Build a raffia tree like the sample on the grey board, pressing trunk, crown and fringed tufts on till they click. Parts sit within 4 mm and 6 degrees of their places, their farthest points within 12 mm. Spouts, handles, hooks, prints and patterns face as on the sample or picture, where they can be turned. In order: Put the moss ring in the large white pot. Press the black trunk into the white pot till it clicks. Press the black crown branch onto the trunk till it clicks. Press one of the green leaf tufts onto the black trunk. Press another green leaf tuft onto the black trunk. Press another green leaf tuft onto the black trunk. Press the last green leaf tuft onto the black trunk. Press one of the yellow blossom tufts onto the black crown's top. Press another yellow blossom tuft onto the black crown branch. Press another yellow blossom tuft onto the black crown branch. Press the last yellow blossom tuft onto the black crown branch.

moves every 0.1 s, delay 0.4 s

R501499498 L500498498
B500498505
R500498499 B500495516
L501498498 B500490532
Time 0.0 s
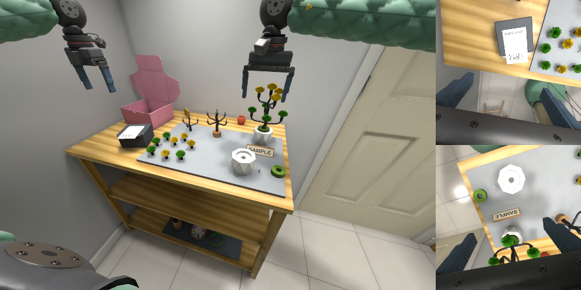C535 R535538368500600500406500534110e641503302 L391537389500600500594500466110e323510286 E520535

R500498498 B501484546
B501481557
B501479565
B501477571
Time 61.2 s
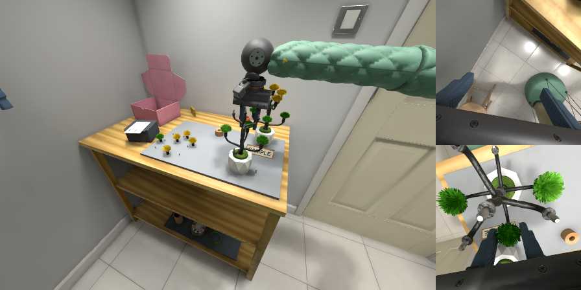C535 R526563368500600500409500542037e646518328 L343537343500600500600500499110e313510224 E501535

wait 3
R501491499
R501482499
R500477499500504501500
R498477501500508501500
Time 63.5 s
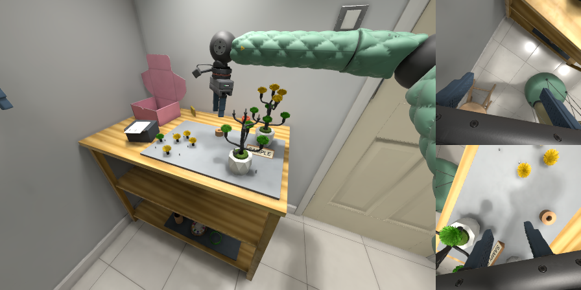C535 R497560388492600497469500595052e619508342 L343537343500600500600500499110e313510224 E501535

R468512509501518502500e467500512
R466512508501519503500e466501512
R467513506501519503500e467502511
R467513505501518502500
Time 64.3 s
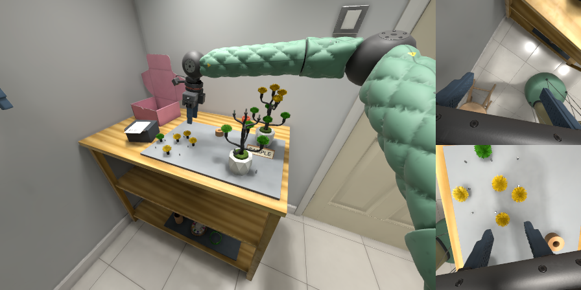C535 R469572398486599504525500597052e595508351 L344537343500600500600500499110e313510224 E501535

R465513500502518502500e458500505
R465512500502519502500e456498503
R465511500502519502500
R468511500502517501500
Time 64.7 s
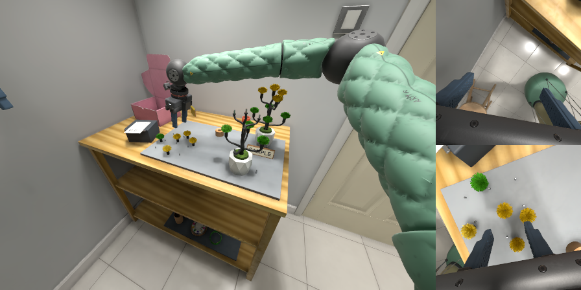C535 R454578400485598509551500586052e582508354 L344537343500600500600500499110e313510224 E501535

R475508499501513501500
R484505499501509501500
R494501500501505501500
R499499499
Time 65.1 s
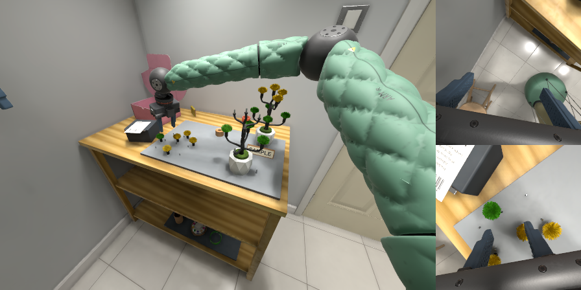C535 R439584401486598516573500569052e566506355 L344537343500600500600500499110e314510224 E501535

hold
hold
R499505499500499500500
R497512500
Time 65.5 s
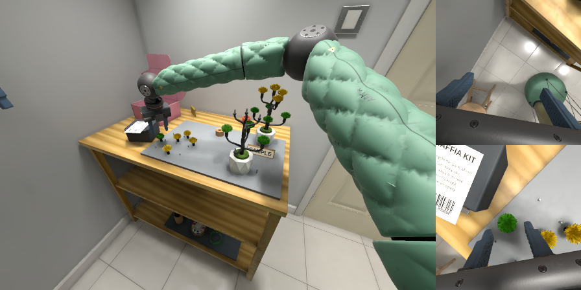C535 R431587400487597519582500557052e557506354 L344537343500600500600500499110e314510224 E501535

R497515501
R498515502
R499514502
R499512502
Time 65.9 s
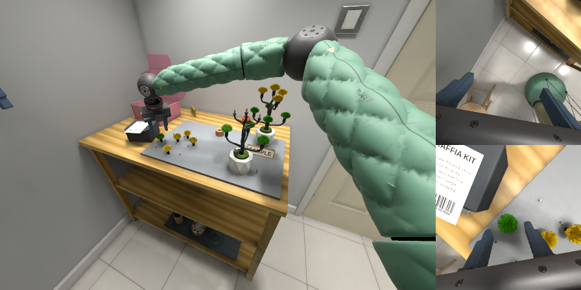C535 R430588401487597519582500557052e556506355 L344537343500600500600500499110e314510224 E501535

R500506500
R500501499
hold
R501498499499500500468
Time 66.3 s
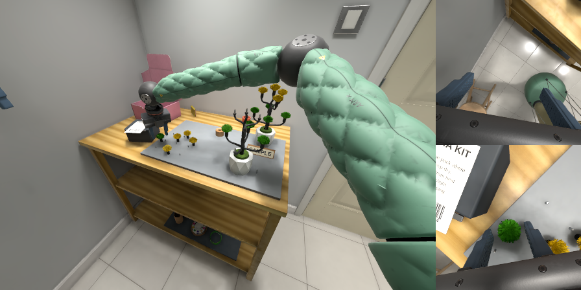C535 R429595402487597519582500558052e554510356 L344537343500600500600500499110e314510224 E501535

hold
hold
hold
hold
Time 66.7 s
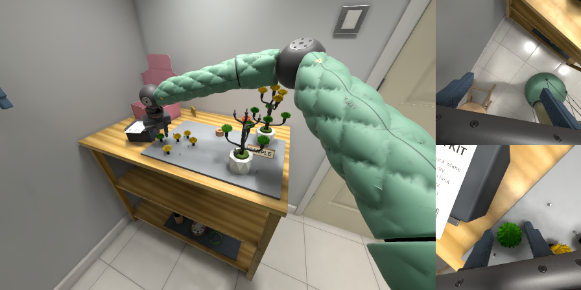C535 R428597402487597519582500558052e554511357 L344537343500600500600500499110e314510224 E501535

hold
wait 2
R501491499501501500500
R503483497501503500500
R511479491500508500500
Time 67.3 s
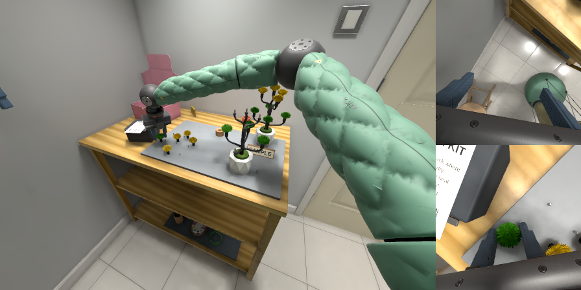C535 R429597402487598518582500558037e554512357 L344537343500600500600500499110e314510224 E501535

R520479485500513500500
R528480481500516500500e514477491
R532480477500518500500
R533482475499519500500
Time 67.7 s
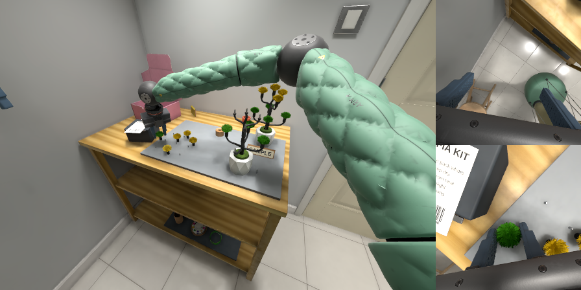C535 R429593401488597519584500555037e554510356 L344537343500600500600500499110e314510223 E501535

R535483474499519500500
R536484474500519500500
R536485474500518500500
R536485473499518499500e518478485
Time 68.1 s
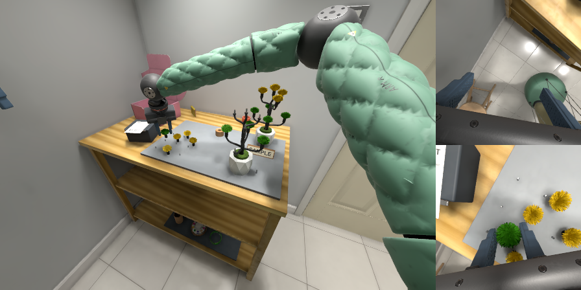C535 R441585393492597522594500533037e562498351 L344537343500600500600500499110e314510224 E501535

R536485472499518499500
R536485472500518500500
R537485472500519500500
R537485472499519500500
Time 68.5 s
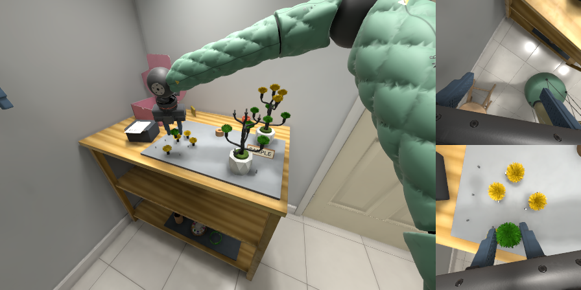C535 R456579382498597523600501505037e574487345 L344537343500600500600500499110e314510224 E501535

R536486472499518499500
R537485472500519499500e519481479
R536485472500518500500e518482478
R536485472499518500500e520484478
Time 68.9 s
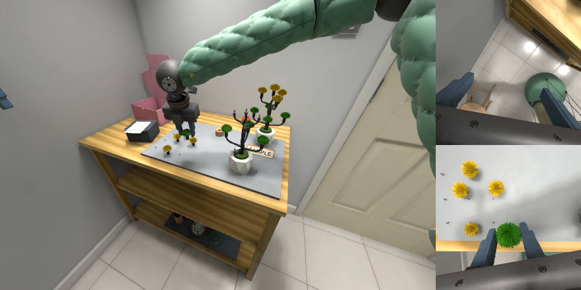C535 R471573371504597522598501478037e585477336 L344537343500600500600500499110e313510224 E501535

R536486472499518500500
R536486472500519500500
R536485472500519499500
R535485472499518499500
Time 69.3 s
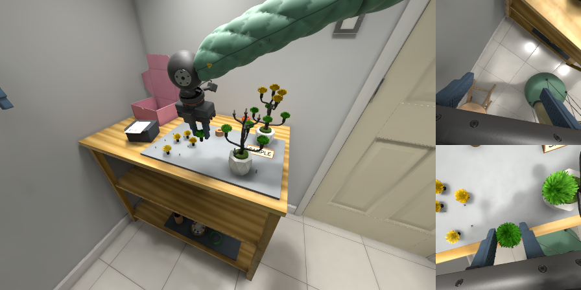C535 R487568359510597520588501452037e595468326 L344537343500600500600500499110e313510224 E501535

R532487474499516500500
R525490480500513500500
R517493487500509500500
R509496493
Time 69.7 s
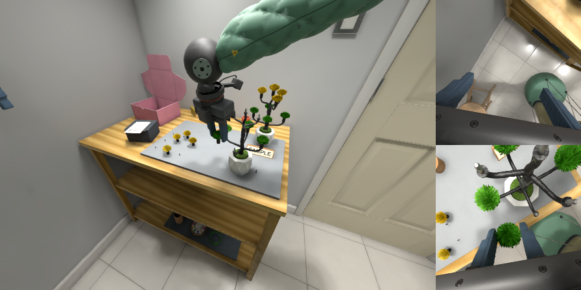C535 R502562347516597516571500430037e607461314 L344537344500600500600500499110e313510224 E501535

hold
hold
hold
R503502503500500500500
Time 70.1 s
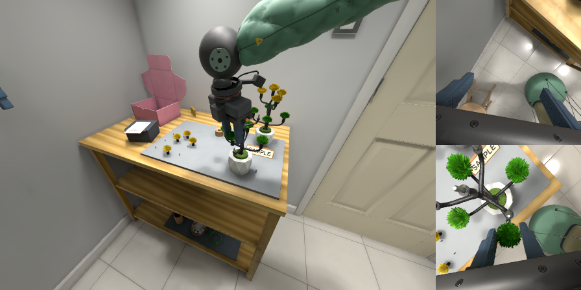C534 R511558340518597513558500419037e615458306 L343537344500600500600500499110e313510225 E501535

R505506507e495503507
R504510506
R502511502
R501511500
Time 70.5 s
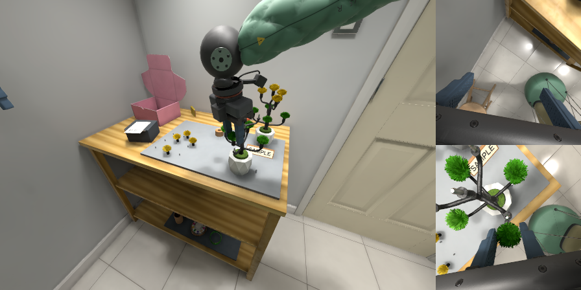C534 R512558340518597513558500419037e616458305 L343537344500600500600500499110e313510224 E501535

R501509499
R501510499
R502510500
R502510501
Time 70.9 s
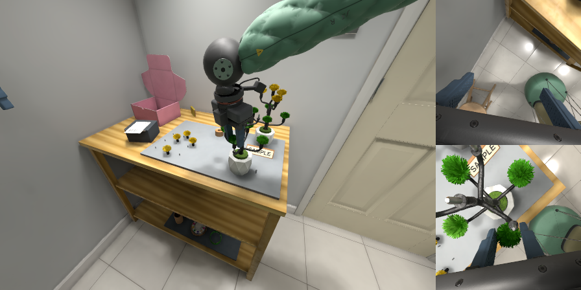C535 R513563342518597513558500419037e616459307 L343537344500600500600500499110e313510224 E501535

R503513502
R503514502
hold
hold
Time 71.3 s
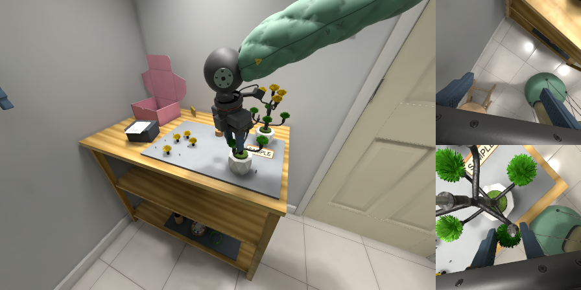C534 R513567343518598513558500419037e615460309 L343537344500600500600500499110e313510225 E501535

hold
R502506501
R502499500
R501497499
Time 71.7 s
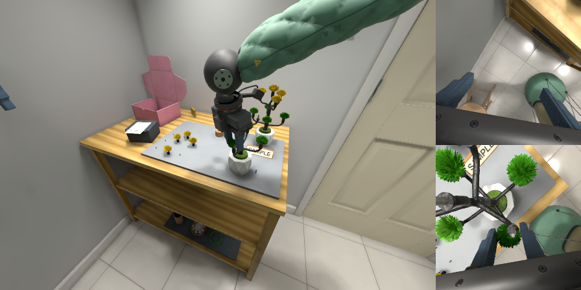C534 R513567343518597513558500419037e615461310 L344537345500600500600500499110e313510226 E501535

R501496499
hold
R501497498
hold
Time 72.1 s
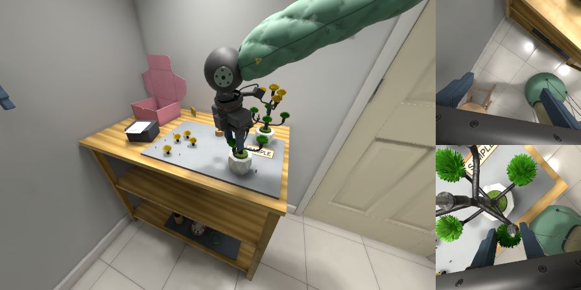C534 R513566343518598512558500418037e615461309 L343537344500600500600500499110e313510225 E501535

hold
R501497499501500500515
R501498499
hold
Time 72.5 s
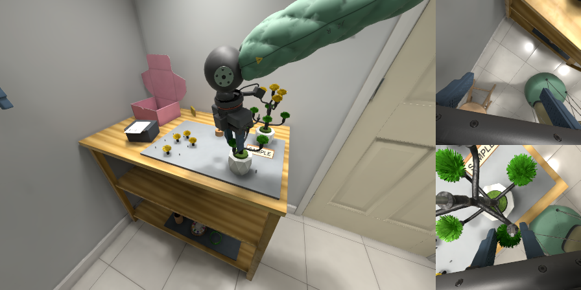C535 R513566343518598512558500419037e615461309 L343537344500600500600500499110e313510224 E501535

R501500499500500499500
hold
hold
hold
